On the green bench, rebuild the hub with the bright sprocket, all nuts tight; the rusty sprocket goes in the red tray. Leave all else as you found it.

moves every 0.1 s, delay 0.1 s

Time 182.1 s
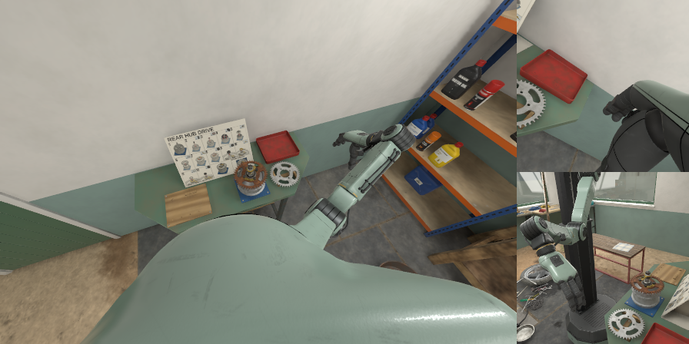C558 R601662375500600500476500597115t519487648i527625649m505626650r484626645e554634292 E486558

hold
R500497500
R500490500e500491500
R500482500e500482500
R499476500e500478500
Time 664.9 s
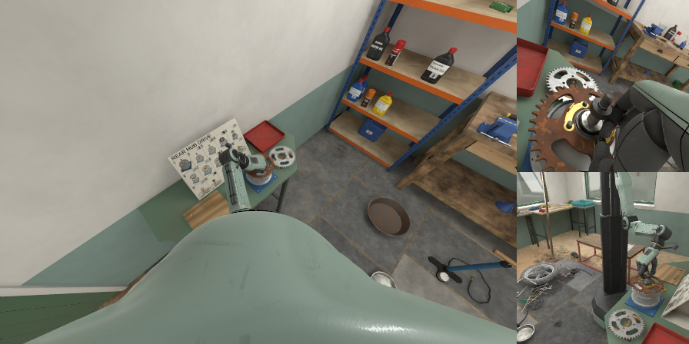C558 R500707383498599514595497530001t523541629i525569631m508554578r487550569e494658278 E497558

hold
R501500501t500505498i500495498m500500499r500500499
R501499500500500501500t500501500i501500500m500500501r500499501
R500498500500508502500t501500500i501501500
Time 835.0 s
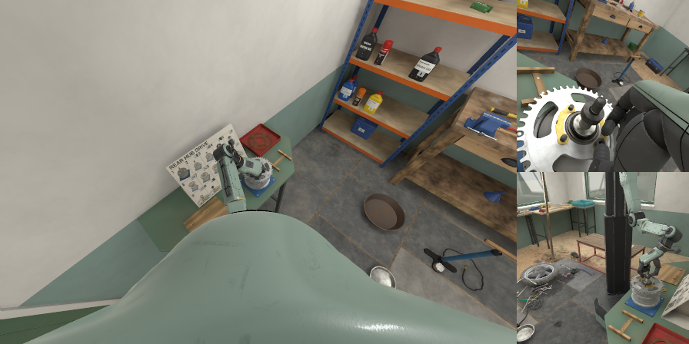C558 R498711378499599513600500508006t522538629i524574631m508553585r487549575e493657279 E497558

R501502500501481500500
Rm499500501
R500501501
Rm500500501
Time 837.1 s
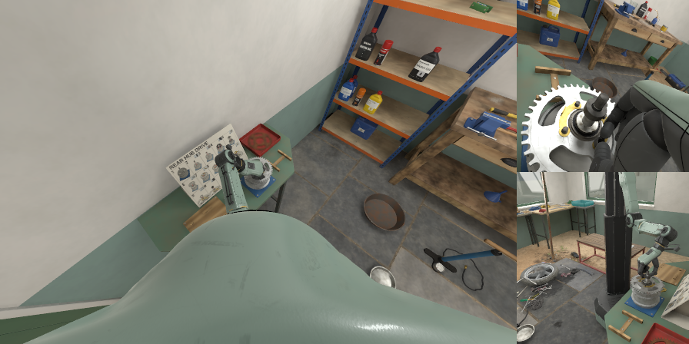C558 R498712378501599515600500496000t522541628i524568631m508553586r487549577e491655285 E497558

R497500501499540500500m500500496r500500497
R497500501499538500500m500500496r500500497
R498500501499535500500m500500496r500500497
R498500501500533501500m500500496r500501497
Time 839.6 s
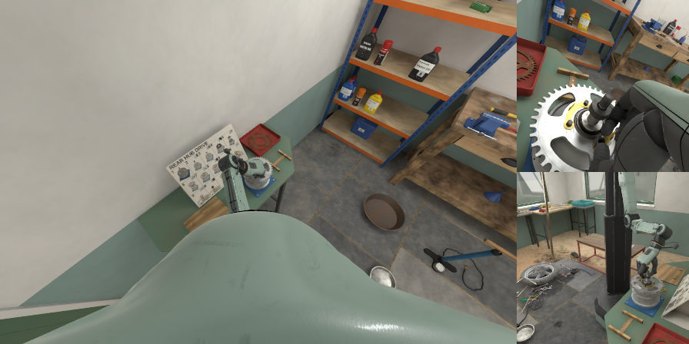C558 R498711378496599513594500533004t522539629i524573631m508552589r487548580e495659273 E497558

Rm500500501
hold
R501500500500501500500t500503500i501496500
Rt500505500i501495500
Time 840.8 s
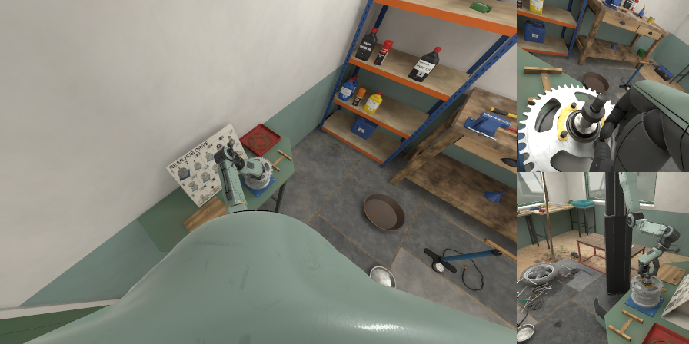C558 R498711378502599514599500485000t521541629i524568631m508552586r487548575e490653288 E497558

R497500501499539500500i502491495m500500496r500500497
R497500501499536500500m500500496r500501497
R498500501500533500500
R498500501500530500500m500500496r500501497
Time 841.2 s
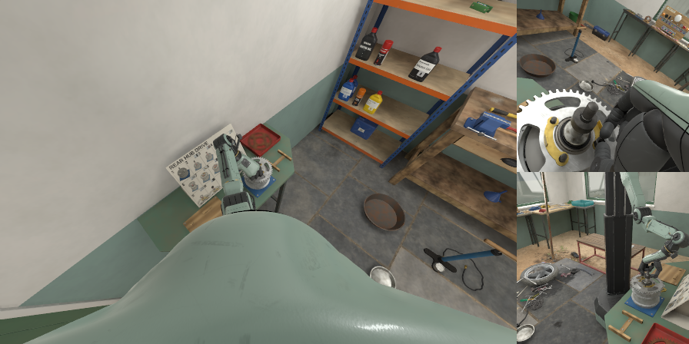C558 R497711378510599511576499435000t522541629i525568631m508552581r487549572e486641307 E497558

R499500501499518501500
R500500501499506501500m500501497r500501497
hold
hold
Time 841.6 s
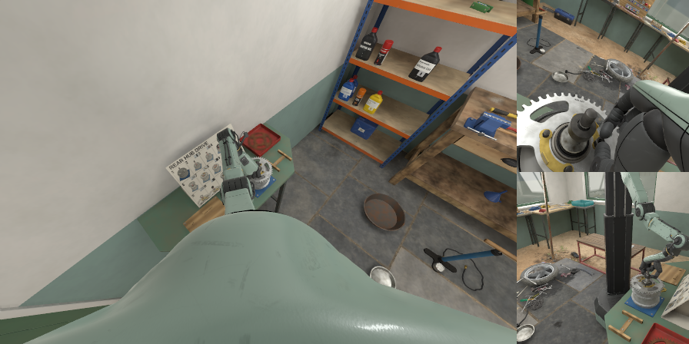C558 R497711378512599509564499423000t522541629i525568631m508553577r487550569e486635313 E497558

Rm500501499r500502499
hold
hold
R500501502
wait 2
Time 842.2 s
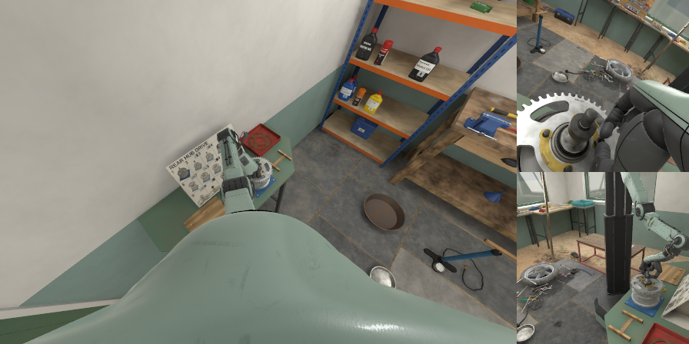C558 R497712378511599509564499423000t522542629i525568631m508554576r487552567e486635314 E497558

R500499502t502507497i501493497
R500498502500498500500t500502499i500498499
R501498501500488500500t500499500i500501500
R501498500500476500500
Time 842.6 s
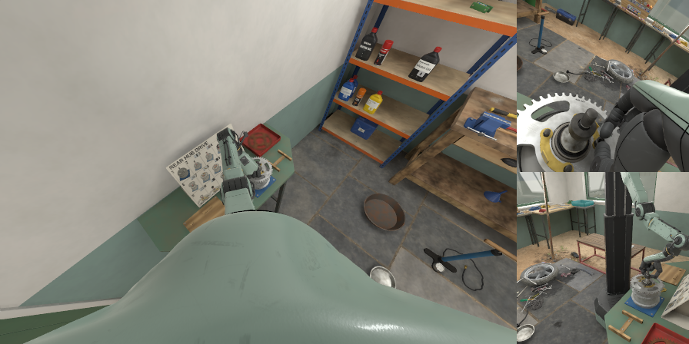C558 R497711378511599509570499429001t522542629i524570632m508554576r487552567e486637310 E497558

R501498499500469500500t500498500i500501499
R502499499500466500500t500498500
R502501499500463499500t500497500i499504500m500499505r500498504
R502502499501461499500t500498500m500498508r500497507
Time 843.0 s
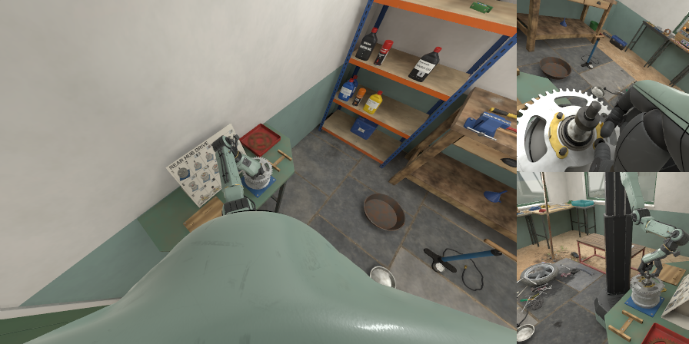C558 R497710379504599513596499473004t522539629i524571631m508553577r487551568e488650293 E497558

R502503500501459500500t501500500m500498509r500497508
R502504500501458500500m500500507r500499507
R502503500501468500500m500501505r500500505
R501501500501485500500i500500499m500500503r500500503
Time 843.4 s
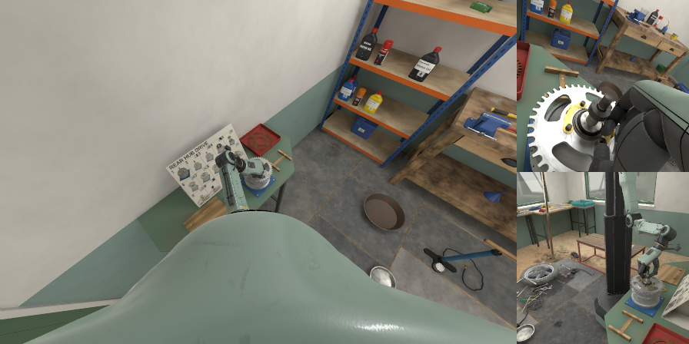C558 R497711379497599513596499529005t522539629i524574631m508552587r487549578e494659276 E497558

Rm500500502
hold
R500501500
R501500499
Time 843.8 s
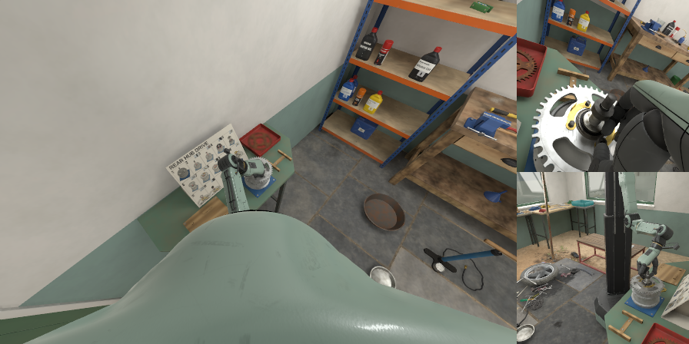C558 R498712379496599514595499532005t522539629i524574630m508552589r487548579e495659274 E497558

Rt500501500i500499500
Rt500505500i501495500
R500501500500501500500
R500501500500502500500t500499500i501495500
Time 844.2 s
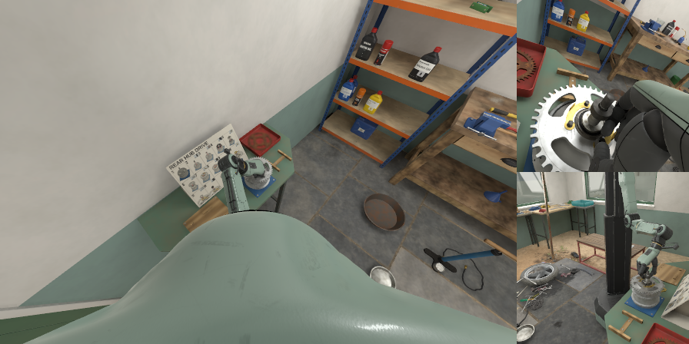C558 R498712379496599514595499532000t522541629i525570630m508552589r487548579e495659274 E497558

R500501500500503500500i500495500
R500501500500508500500t500501498i500499499
R499501500500514500500t500506497i500496497m500500497r500500498
R498500500500526500500t501509496i501494496m500500496r500500496
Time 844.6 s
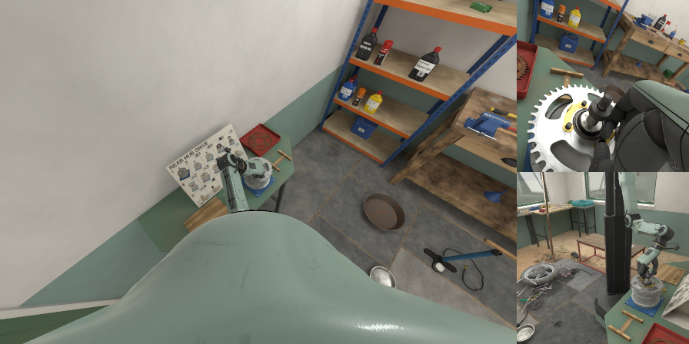C558 R497712379498599514598499520000t522541628i524569630m508552589r487549579e493658278 E497558

R497500500500537500500t501509496i501493496
R497500501499540500500i502492496m500500496r500500497
R497500501499539500500m500500496r500500497
R497500501499537500500m500500496r500500497
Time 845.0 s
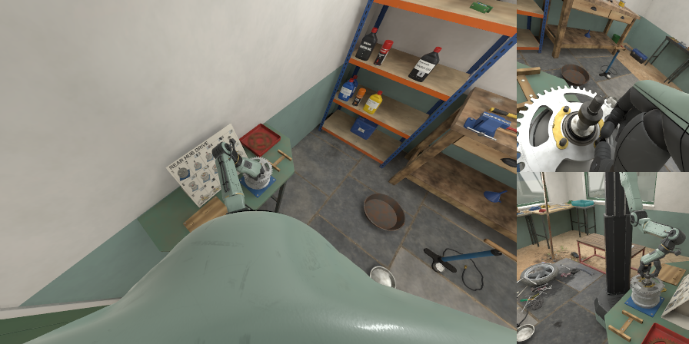C558 R497712378506599513593499463000t522542628i525569631m508552583r487549574e487648296 E497558

R497500502499534501500m500500496r500501497
R498500502500531501500m500500496r500501497
R498500501500525500500
R499500501499513500500t501508497m500501497r500501497
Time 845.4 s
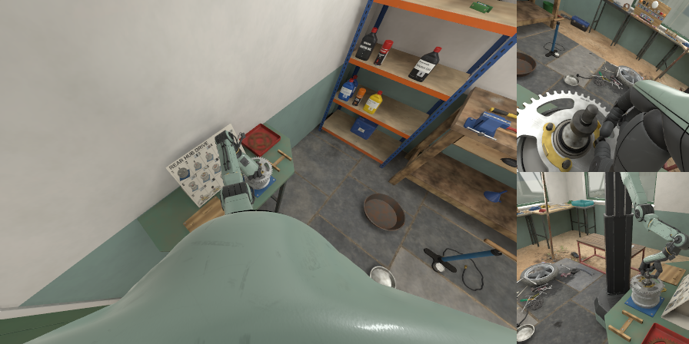C558 R496712378512599509566499425000t522542628i525569631m508552578r487550570e486636312 E497558

R500500501499504501500
hold
Ri501491495m500501499r500502499
R500499501t501505498i501494497r500501499
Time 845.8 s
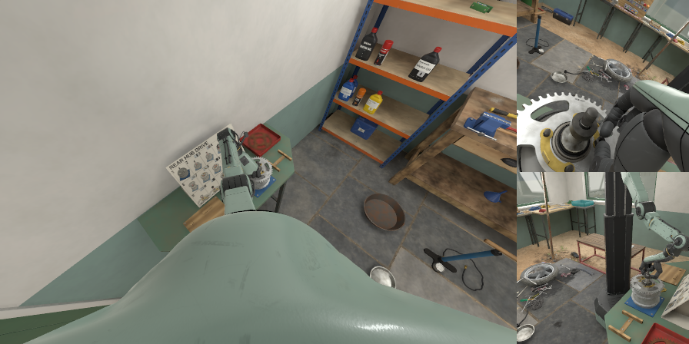C558 R496712379512599508564499423000t522542628i525569631m508553576r487551568e486634314 E497558

R500498501t500501500i500499500m500500501r500499500
R500498501499496499500t500499500i500501500m500499501
R501498501499485499500r500499501
R501498500500476500500t500498500i500501500
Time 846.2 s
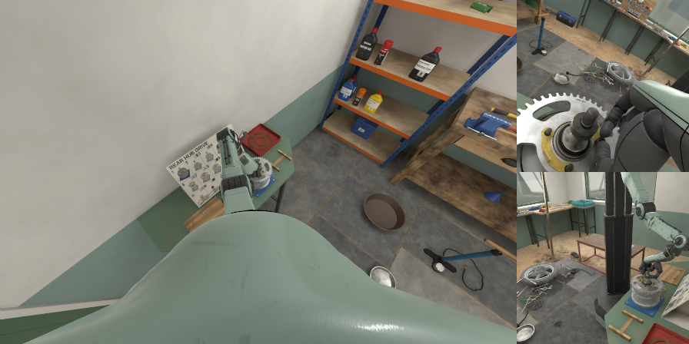C558 R497711379511599508571498430001t522542629i525571631m508553577r487550568e485636311 E497558

R501498498500472500500t500498500i500501500
R502499498500467499500t500498500i500502500
R502501499501464499500i499503499m500499505r500499505
R502502499501462500500m500499508r500499506
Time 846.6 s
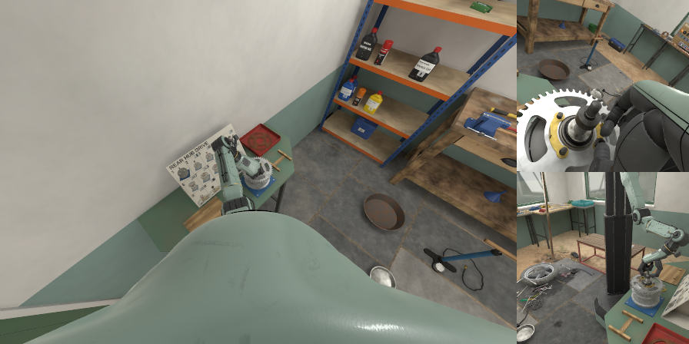C558 R497711379506599512596498472004t522539629i525573631m508552578r487550570e488649294 E497558

R503502500501460500500m500499508r500499507
R503503500501459500500m500501507r500499506
R502503500501466499500
R501502500501483499500m499501503r500500503
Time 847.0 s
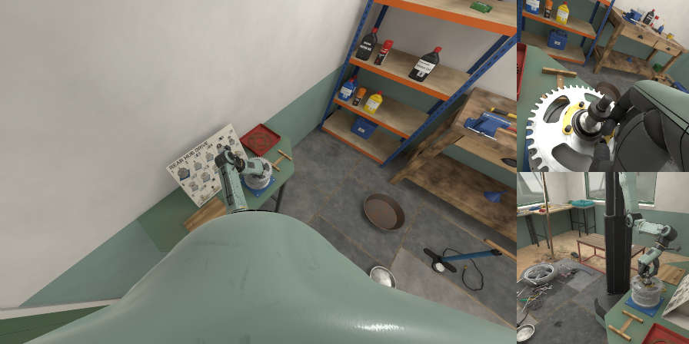C558 R498712379499599514596497529005t522539629i524574630m508552588r487548578e494659276 E497558

R500501500501496500500
Rm500500501
hold
R500500500
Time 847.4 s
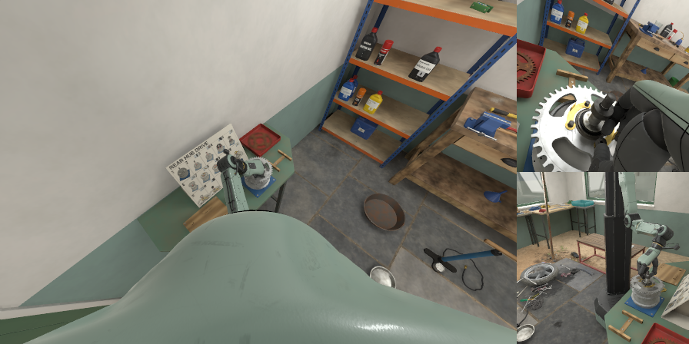C558 R498712379498599514595497532005t522539629i524574630m508553589r487548580e495659274 E497558

hold
R501500499
R501500499
hold
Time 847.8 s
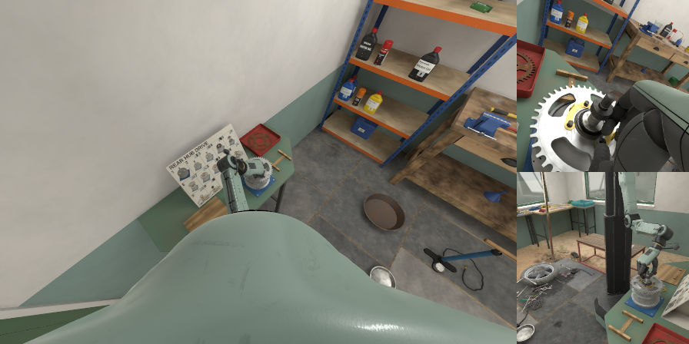C558 R498712378498599514595497532005t522539629i524574630m508553589r487549580e495659273 E497558

hold
Rt500503500i500497500
R500500500500501500500t500505500i500495500
R500500500500502500500
R500500500500503500500t500499500i500495500
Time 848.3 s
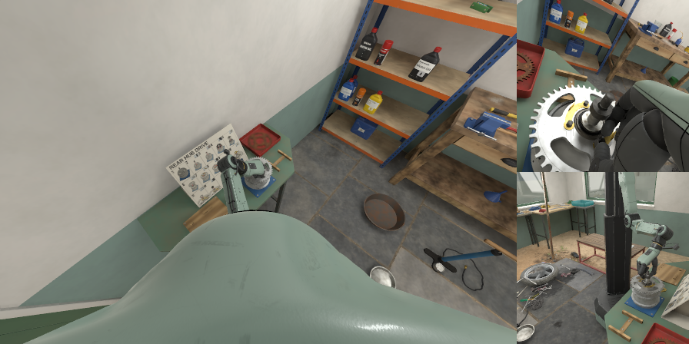C558 R498712379498599515595497531002t522541629i524571631m508553589r487549580e494659274 E497558

R500500500500507500500i500495500
R500500500500514500500t500500499i500500499
R498501500499526500500t501504498i501497498m500500499r500500499
R497501500499537500500t501508497i501495497m500500496r500500496
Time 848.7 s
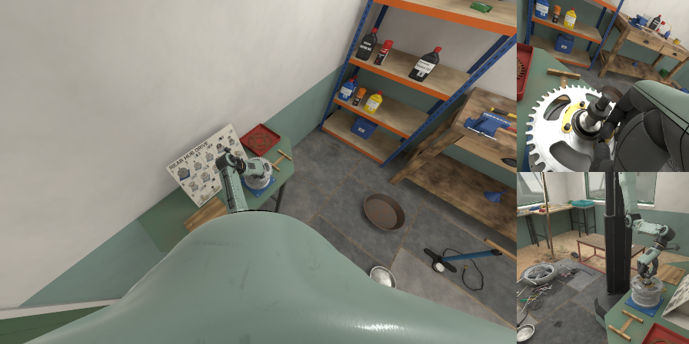C558 R498712378500599515599497514001t522540629i525568630m508553589r487549580e491656281 E497558

R496500501500540500500i501494497
R497500502500538500500t501509496i501492496m500500496r500500496
R498500502499536500500m500500496r500500497
R498500502499532501500m500500496r500500497
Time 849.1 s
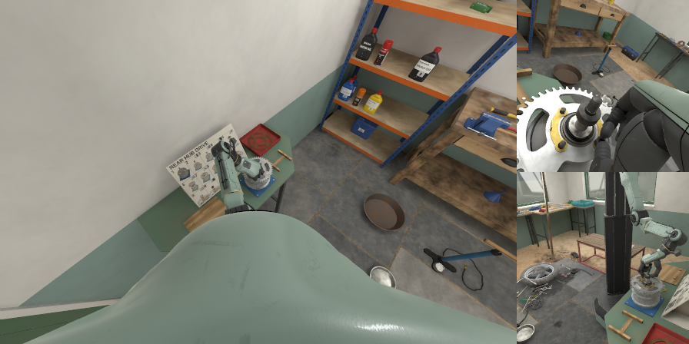C558 R497712378509599513590497457000t522542628i524569631m508553585r487549575e486645301 E497558

R499500502499529501500i502491495m500500496r500500497
R499500502499526500500m500500496r500501497
R499500501500517500500
R501500501500506501500m500500497r500501497
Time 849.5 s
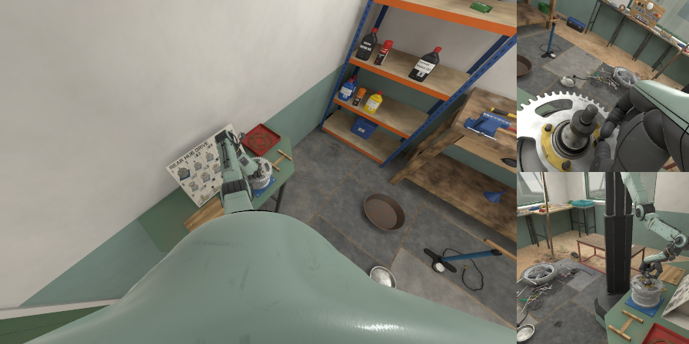C558 R497712378513599507565497425000t522542628i525569631m508553579r487549571e485633315 E497558

hold
Rm500501498r500501498
Rt501507497i501493496
R501498501499500500500t500502499i500498499m500500501r500500501
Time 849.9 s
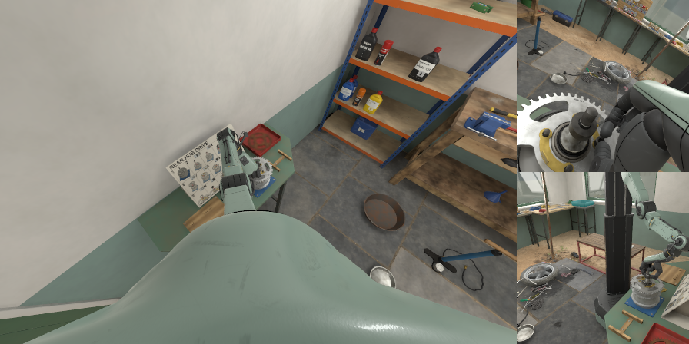C558 R497712378513599507564497423000t522542628i525569631m508553576r487550568e486633315 E497558

R501497501499498499500t500499500i500501500
R501497501500489499500
R500498499500479500500t500498500i500501500
R501499497500475500500t500497500i499504500m500499504r500499503
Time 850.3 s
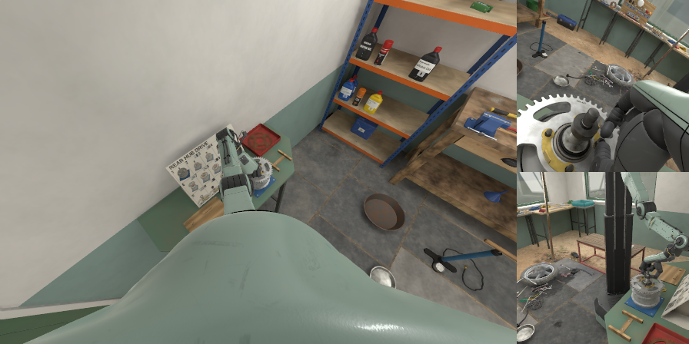C558 R497711378513599508572496431001t522541628i525570631m508553578r487550569e485638309 E497558

R501499498500472500500t500499500m500500507r500499506
R501501499500468500500m500499508r500499507
R502502499500465499500m500500507r500499506
R502502499501463499500m500500503r500499504
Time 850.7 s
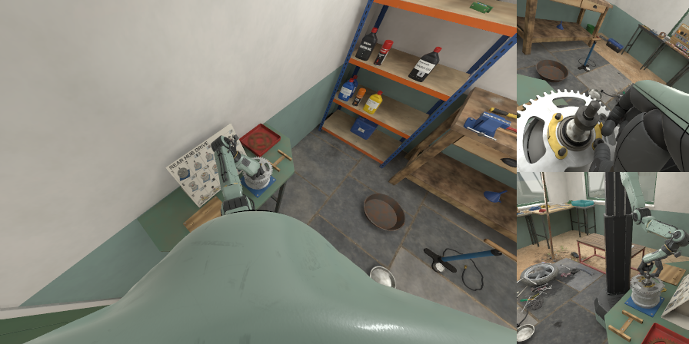C558 R497711378507599512595496470004t522539628i524573631m508552585r487549576e488650292 E497558

R502502500501461500500m500500503
R502503500501460500500r500500501
R502503500501471500500
R501502500501488500500r500500501
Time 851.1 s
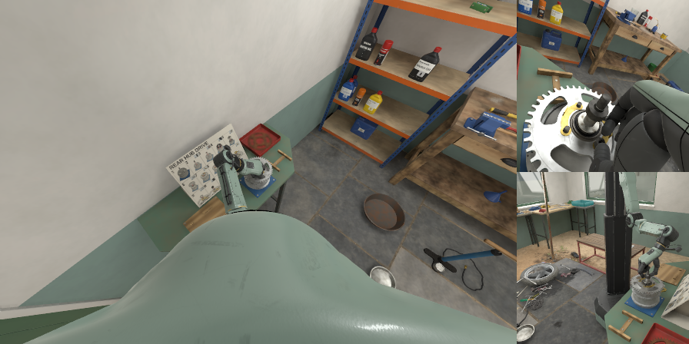C558 R498711378500599514596496527004t522540628i524574631m508552589r487548579e494659275 E497558

hold
hold
hold
hold
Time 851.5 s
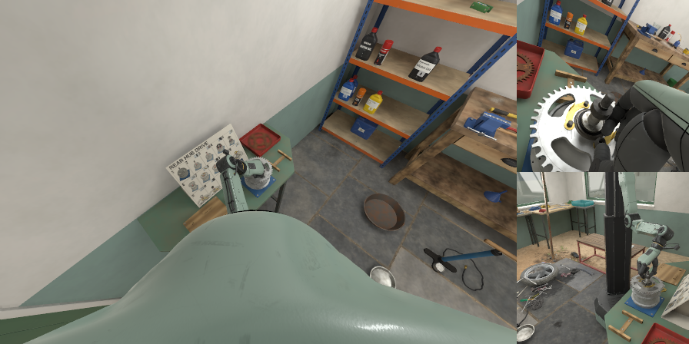C558 R498712378500599515595496532004t522540628i524574631m508552589r487548580e494659273 E497558

Rt500502500i500497500
R501500500500501500500t501505500i501495500
R500500500500502500500t500504500
R500500500500503500500t500499500i500495500
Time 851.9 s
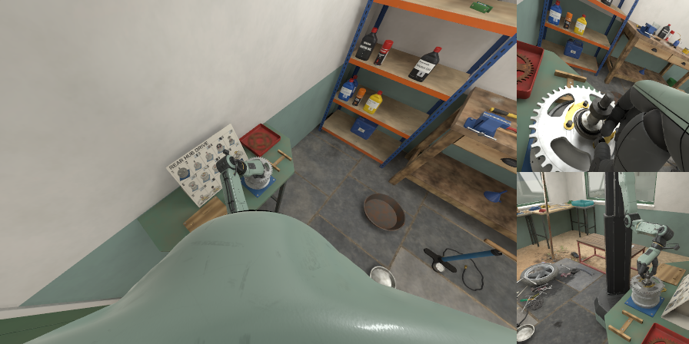C558 R498712378500599515595496531001t522541629i524570631m508552589r487548580e494659274 E497558

R500500500500507500500i500495500
R500501500500514500500t501502498i501497498r500501499
R498501500500526500500t501507497i501495496m500500497r500500497
R496501500500537500500t501510496i501493495m500499496r500500496
